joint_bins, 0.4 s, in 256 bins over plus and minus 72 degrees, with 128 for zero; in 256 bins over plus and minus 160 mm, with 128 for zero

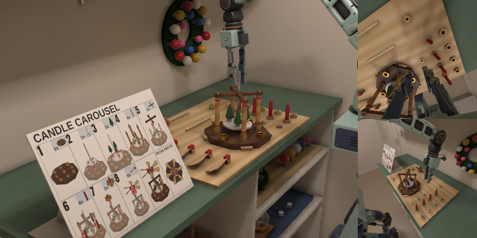R joints 14 41 1 78 0 72 1, 552 -121 171, -17 5 -98, -24 -97 -1, 32. Torso joints 416. Base. Camera -272 1395 649, 55 -76 -35, -81 -59 0

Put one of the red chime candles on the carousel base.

134 152 129 96 121 141 103 59 128 128 128 128
